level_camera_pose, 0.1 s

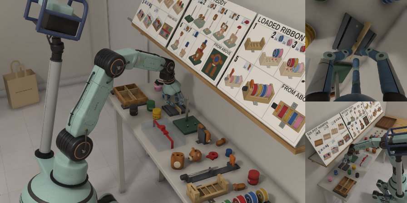R 122 1002 1798, 27 94 23, 87 -34 37, 22, tips 0 -19 146, 17 10 147, -17 10 147. Base. Camera 1065, 0 48 87, 100 0 0
R530750700527594523587466537022t500500500i500500500m500500500 B500500500

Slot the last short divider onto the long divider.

R531751700525594522587468537022
